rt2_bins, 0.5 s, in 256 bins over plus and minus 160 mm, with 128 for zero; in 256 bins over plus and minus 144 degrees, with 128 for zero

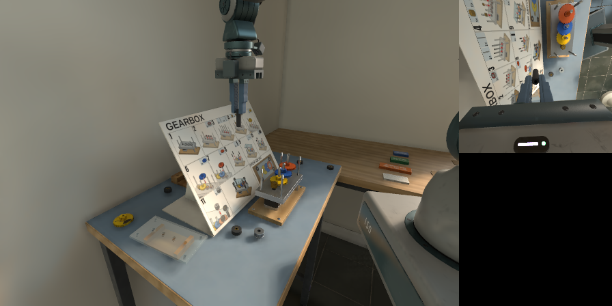R 462 -222 1134, 0 1 -100, -94 34 0, 12. Base. Camera 345 320 1231, 24 -90 -37, -97 -25 -1

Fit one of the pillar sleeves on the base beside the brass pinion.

0 78 141 66 128 128 128 255 128 128 128
